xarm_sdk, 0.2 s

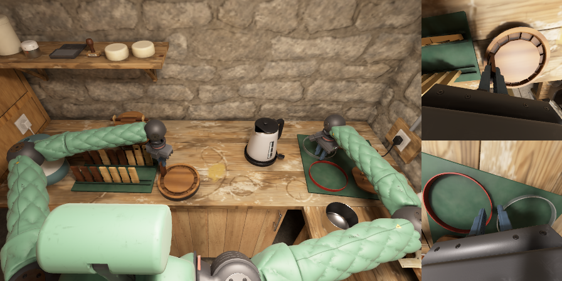R 681 -775 982, 0 0 -100, 95 31 0, 26. L 635 14 1024, 0 0 -100, -43 -90 0, 8. Base. Camera -91 -176 1873, 71 -4 -70, -5 -100 0
right.set_servo_cartesian([680.8, -775.3, 982.1, -180.0, 0.2, 108.2])
right.set_gripper_position(201)
left.set_servo_cartesian([635.4, 14.4, 1023.7, -179.8, 0.1, -25.3])
left.set_gripper_position(64)
base.move(0.0, 0.0, 0.0)

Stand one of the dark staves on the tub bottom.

right.set_servo_cartesian([680.9, -775.4, 981.9, -180.0, 0.2, 108.2])
left.set_servo_cartesian([635.4, 14.2, 1020.4, -179.9, -0.1, -25.3])
left.set_gripper_position(0)
base.move(0.1, 0.0, 0.0)
